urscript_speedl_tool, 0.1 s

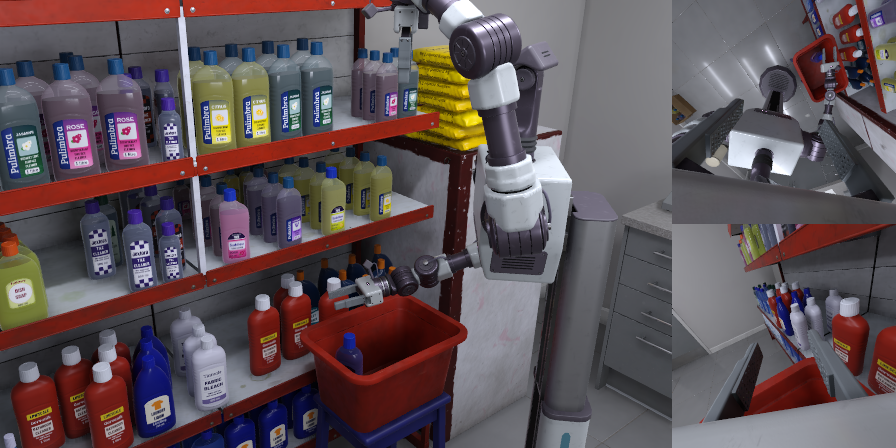R -9 934 1672, -95 15 -27, -26 3 96, 60. L 148 225 1397, 0 100 0, 14 0 99, 104. Camera 1915, 0 38 92, 100 0 0

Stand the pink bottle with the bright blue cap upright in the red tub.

speedl(in_tool([0.171, 0.030, 0.139, -0.42, -0.42, 0.37]), a=5) # right
rq_move(108) # right
speedl(in_tool([0.000, 0.000, 0.000, 0.00, 0.00, 0.00]), a=5) # left
rq_move(0) # left
